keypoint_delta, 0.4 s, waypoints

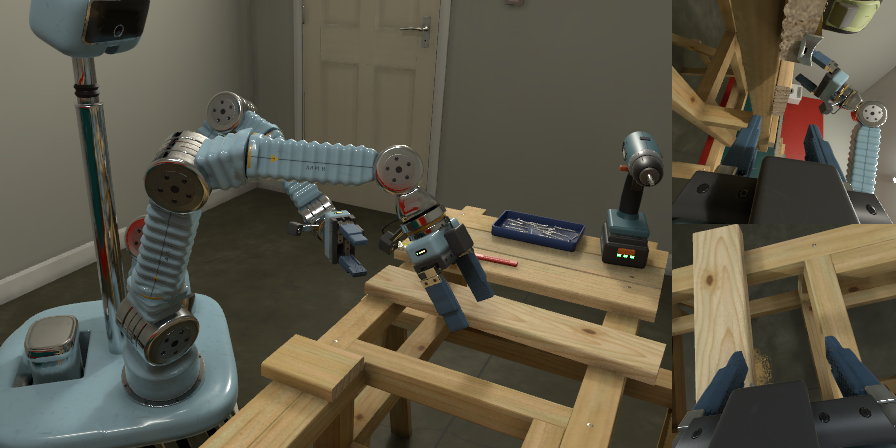R 202 454 804, 49 82 -31, -53 0 -85, 94. L 50 506 1078, 35 0 -94, 0 -100 0, 53. Camera 1303, 1 38 93, 100 -2 0

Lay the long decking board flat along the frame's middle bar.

R626514532499500497494501500 L513505479487500496487500496
